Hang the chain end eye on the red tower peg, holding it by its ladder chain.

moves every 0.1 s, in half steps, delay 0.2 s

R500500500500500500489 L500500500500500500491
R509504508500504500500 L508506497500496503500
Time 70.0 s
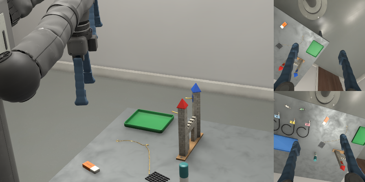C524 R460626534500600500504500600124e439579454 L460611622500600500503500600124e439565700

R522512523500510500470 L522512491500490508476
R543524545500518500500 L543526480499482516500
R559536566500524500460 L561536472498474523467
R571546577500530500500 L572546466497468527500
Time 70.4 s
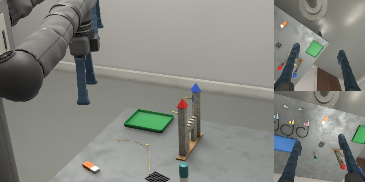C524 R462627536500600500507500600103e441579456 L462612621497600500500500600108e440565700

R575554584500532500479 L579552465495466528485
R577560582501534499500 L578556463495464528500
R572566581501534499478 L578558463493464529485
R569572575500534497500e542554578 L575562463491464527500
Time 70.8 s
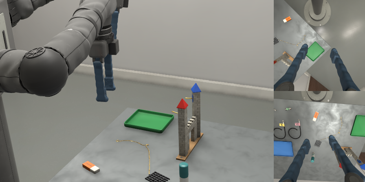C524 R474635549499600500524501597056e450582468 L474620615480598496481500598071e448569692

R566578573500534497482 L574564465490464526484
R562586569500534497500 L571568465487464526500
R559592563503534497500 L570570466485464525485
R552600556503534497500 L567574466485464525500
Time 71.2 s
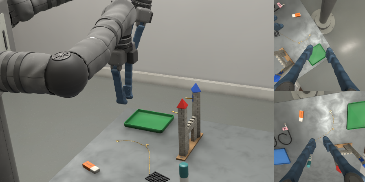C524 R486648562499600499543501590022e459590482 L487630609465593486461500592041e456578683

R544608549503532497500 L563576468484464523500
R537614540500532497500e503582549 L558580470482464522500
R531618531500534497500 L554584471480464522500
R522612523500532497500 L549588474480464522500
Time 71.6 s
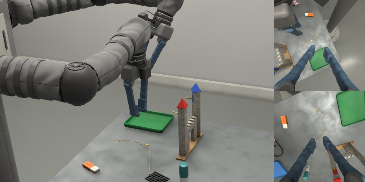C524 R494665571499600500560501580022e462601493 L498643603456585470443499582027e461589676

R515600514500528497500 L544592476478464521500
R506580508501522499500 L538594480477464519500
R503560503501516499500 L532596483475462518500
R501538501501510499500 L524592486478464515500
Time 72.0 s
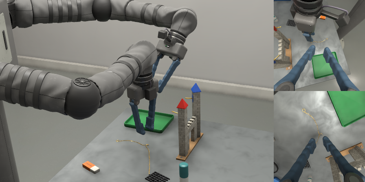C524 R498684575499600499574501568022e462614500 L506658599453574451427499568027e463602670

R501520501 L515582490481468512500
L508564494483476509500
L506548497486482506500
L504532498492488503500
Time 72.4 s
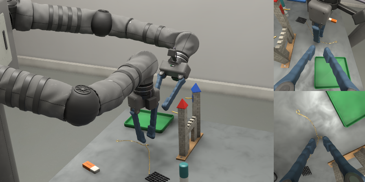C524 R498690575500600500578500563022e460619501 L510673596458562434415499553027e461616669

hold
hold
hold
R500502500
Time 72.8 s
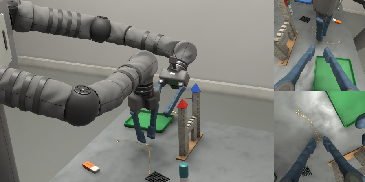C524 R498690575500600500578500563022e460620501 L511679596462558428412500547027e459623669

R500514503
R499526504
R499534504
R499532501
R500524500
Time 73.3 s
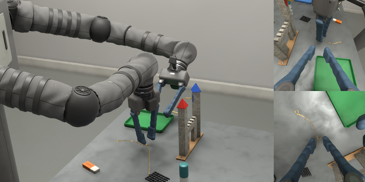C524 R498692576500600500578500563022e460621502 L511679596462558428412500547027e459623670

R500514500501500499490
R500510500
hold
hold
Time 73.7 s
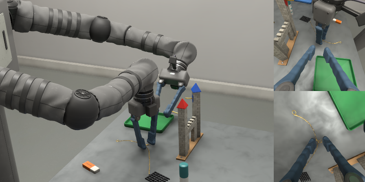C524 R498697576500600500577500563022e459623503 L511679596462558428412500547027e459623670

hold
R500506500500500500486
hold
hold
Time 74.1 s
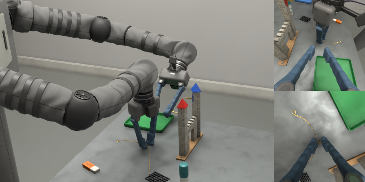C524 R498697576500600500578500563013e459623502 L511679596462558428412500547027e459623670

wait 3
R500502500
hold
hold
R500500500e499508501
hold
R500500500
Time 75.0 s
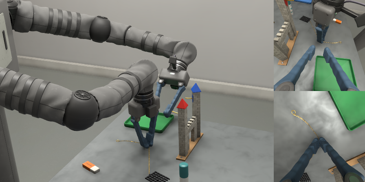C524 R498697576500600500578500563000e459623502 L511679596462558428412500547027e459623670

R500498500
hold
R500496500
R500494500
R500488500
R500480500500502500500
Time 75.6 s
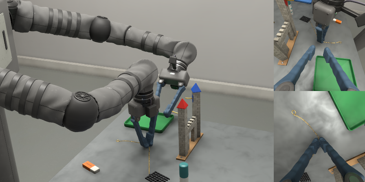C524 R498697576500600500578500563000e459624503 L511679596462558428412500547027e459623670

R500472500507508501500
R500468500514518502500
R499466499523526505500
R499462499526532505500
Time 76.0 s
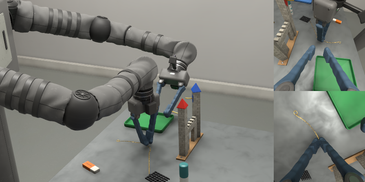C524 R498694576500600501578499562000e459623502 L511679596462558428412500547027e459623670

R498458496530536503500
R498456493531538502500 L499500499
R498458487531536499500 L493504490
R498460487531536499500 L488508478
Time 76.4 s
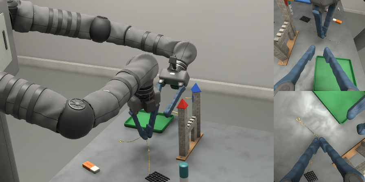C524 R498687576499599515588493547000e457625494 L511679596462558428412500547027e459623670

R498460485531536496500e453544439 L479512461
R497462483530536495500e447548442 L474516449
R498462479529536492500 L467518442
R498462479529536492500 L465522440
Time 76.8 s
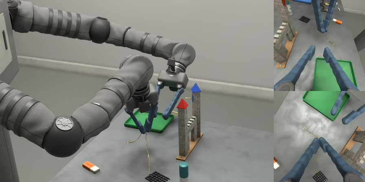C524 R498680574506594533596486524000e450631483 L509680593462558428412500547027e458624670

R498466479527532492500 L468518446497500500500
R498472482521528492500 L474516454
R498480487517520494500 L482512467
R498486490511514494500 L488508475500500500500
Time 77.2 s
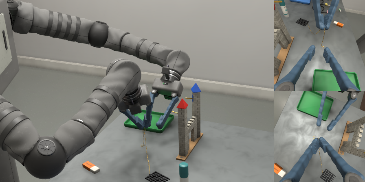C524 R497673570518587546598479501000e440639473 L503683583462558428412500547027e457628669

R498494493507508496500
R500496497 L496502493
hold
hold
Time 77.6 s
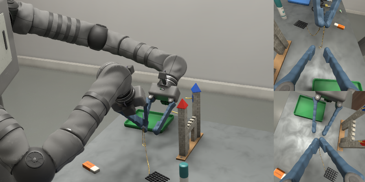C524 R497670568527582550596476489000e435642469 L501685578461557428412500547027e456630668

hold
hold
hold
hold
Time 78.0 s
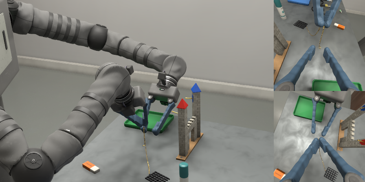C524 R497670568527582551596475488000e435642469 L501685578461557428412500547027e456630668

hold
hold
hold
hold
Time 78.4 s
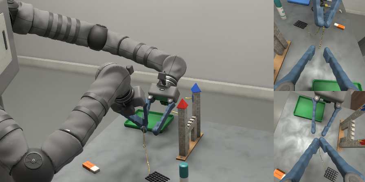C524 R497670568527582551596475488000e435642469 L500685578461557428412500547027e456630668

hold
hold
hold
hold
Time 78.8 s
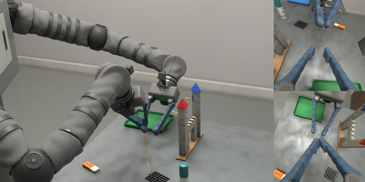C524 R497670568527582551596475488000e435642469 L501685578461557428412500547027e456630668

hold
hold
hold
hold
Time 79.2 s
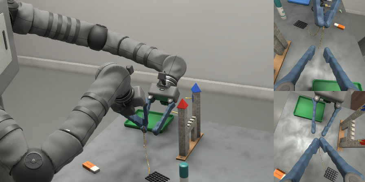C524 R497670568527582551596475488000e435642469 L501685578461557428412500547027e456630668

hold
hold
hold
hold
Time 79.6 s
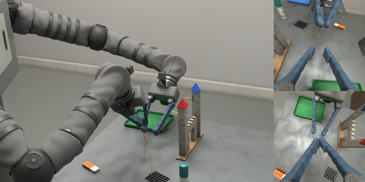C524 R497670568527582551596475488000e435642469 L501685578461557428412500547027e456630668

hold
hold
hold
L495496490
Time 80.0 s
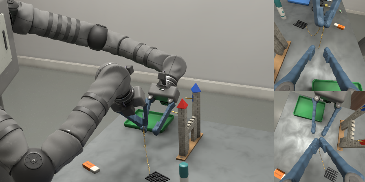C524 R497670568527582551596475488000e435642469 L501685578461557428412500547027e456630668

L491492481
L485488472
L483488468
L482490467
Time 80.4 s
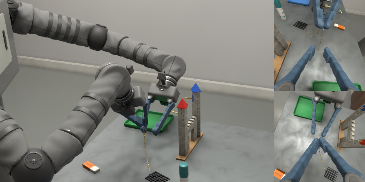C524 R497670568527582551596475488000e435642469 L500684576461557428412500547027e456630668

L483492468
L486494474
L489496479
hold
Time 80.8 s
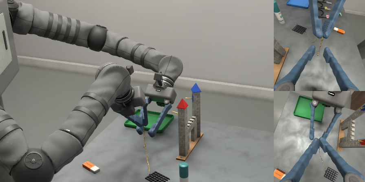C524 R497670568527582551596475488000e435642469 L497682571461558428412500547027e456631667

L497500494
hold
L500500500500500500473
hold
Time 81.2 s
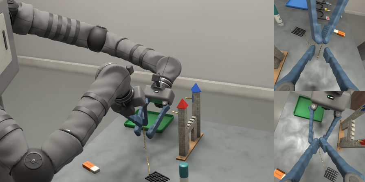C524 R497670568527582551596475488000e435642469 L496682568461557428412500547027e456631667

hold
hold
hold
hold
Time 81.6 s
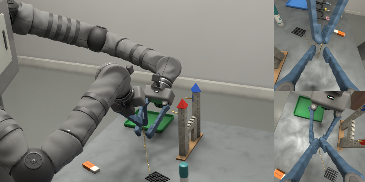C524 R497670568527582551596475488000e435642469 L495682568461557428412500547013e456631667

hold
hold
hold
hold
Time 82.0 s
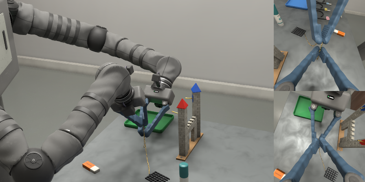C524 R497670568527582551596475488000e435642469 L496682568461557428412500547000e456631667

hold
hold
hold
hold
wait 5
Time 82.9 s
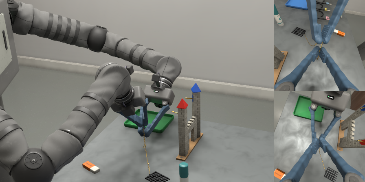C524 R497670568527582551596475488000e435642469 L496682568461557428412500547000e456631667

hold
hold
hold
hold
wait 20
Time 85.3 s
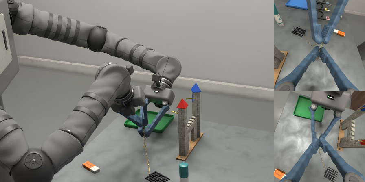C524 R497670568527582551596475488000e435642469 L496682568461557428412500547000e456631667

hold
R491506492
R484510485
R478516480
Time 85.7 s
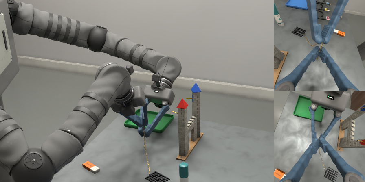C524 R497670568527582551596475488000e435642469 L496682568461557428412500547000e456631667

R478518482500500500516
R485516486
hold
hold
